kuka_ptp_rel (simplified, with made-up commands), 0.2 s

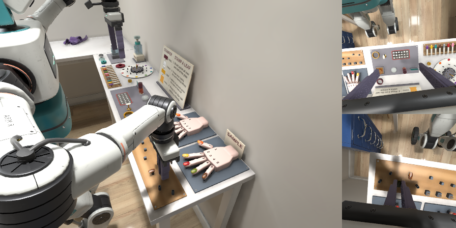R joints 105 78 -117 118 -93 77 -138, 370 -371 30, 0 0 -100, 5 100 0, 13. L joints 126 42 -100 105 -61 97 -117, 403 179 269, 0 0 -100, 0 100 0, 128. Torso joints 327. Base. Camera 214 -725 556, 37 72 -59, 89 -46 0

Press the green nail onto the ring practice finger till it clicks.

R: PTP_REL {A1 0.10, A2 0.03, A3 0.07, A4 0.00, A5 0.09, A6 0.14, A7 -0.05}
R: GRIP(0.2)
